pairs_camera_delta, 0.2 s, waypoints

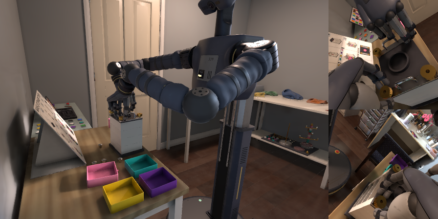R -185 -7 939, -4 97 26, 70 21 -68, 25, tips 13 27 124, 24 67 125, 6 67 125, -9 40 61, -21 40 55. L -188 32 797, -3 97 26, 70 20 -69, 24, tips 17 -27 124, 23 -66 125, 6 -66 124, -10 -40 61, -22 -40 55. Base. Camera 437, 3 -96 -26

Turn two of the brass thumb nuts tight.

R: position x=+0 y=+0 z=+0 rotation rx=+0.9 ry=-25.6 rz=-6.9 grip=-3 thumb thumb_x=+2 thumb_y=+3 thumb_z=+0 index index_x=+0 index_y=-2 index_z=+0 middle middle_x=+0 middle_y=-3 middle_z=+0 ring ring_x=-1 ring_y=+0 ring_z=+5 little little_x=+0 little_y=+0 little_z=+5 | L: position x=+0 y=-1 z=+0 rotation rx=+0.9 ry=-26.0 rz=-7.1 grip=-1 thumb thumb_x=-2 thumb_y=-2 thumb_z=+1 index index_x=+0 index_y=+1 index_z=+1 middle middle_x=+0 middle_y=+2 middle_z=+1 ring ring_x=+0 ring_y=+0 ring_z=+5 little little_x=+0 little_y=+1 little_z=+5 | base forward=+0 left=+0 turn_left=+0.0
